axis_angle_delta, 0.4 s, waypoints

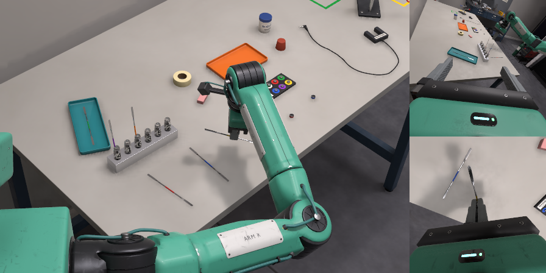R 617 -510 76, 15 4 -99, 98 -13 14, 2. L 606 129 227, 26 -93 -27, -94 -31 17, 110. Camera -580 -295 1275, 70 -8 -71, -8 -100 3

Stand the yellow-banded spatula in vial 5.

right position: -0.2 5.1 2.6; rotation: 0.82 -0.39 -0.42 26.5; gripper: 0.0
left position: 0.0 0.0 0.0
